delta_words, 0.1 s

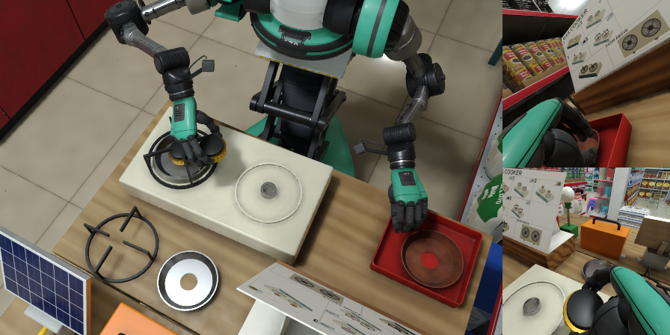R -123 940 608, 52 84 -16, -30 0 -95, 60, tips 15 9 124, 23 83 125, 6 85 126, -10 43 56, -22 42 51. L 322 1074 462, -2 84 -55, -7 55 83, 15, tips 14 -31 124, 20 -61 125, 4 -61 125, -13 -62 121, -28 -64 109. Base. Camera 1150, -3 86 51, 100 3 0

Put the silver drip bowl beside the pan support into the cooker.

R right 0 close 15t503519498i499491500m499491498r500499500l500500500 L left 52 up 15 near 9 tipaway 1 cw 9 tipright 1 open 1t500500500i500499500m500499500r500500500l500499500 B500500500
